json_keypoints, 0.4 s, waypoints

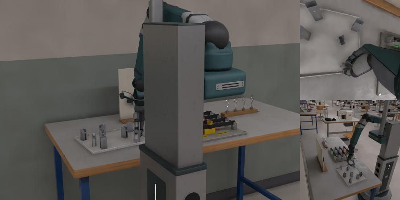R -7 477 45, -36 -48 -80, 48 64 -60, 19, tips 15 28 125, 21 62 126, 4 63 126. Base. Camera -690 -1021 593, 44 87 -23, 89 -45 -1
{"arm": {"points": [36.8, 534.4, 140.7, -16.0, 464.0, 56.7, 2.9, 489.2, 33.0], "thumb": [15.2, 28.1, 124.9], "index": [21.1, 62.1, 126.2], "middle": [4.0, 62.9, 125.7]}, "base": [0.0, 0.0, 0.000]}

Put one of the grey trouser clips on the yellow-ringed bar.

{"arm": {"points": [36.8, 534.4, 140.7, -11.6, 469.9, 51.1, -1.6, 483.3, 38.6], "thumb": [17.2, 49.6, 117.7], "index": [20.1, 47.9, 120.8], "middle": [4.0, 57.4, 122.8]}, "base": [0.1, 0.0, 0.000]}
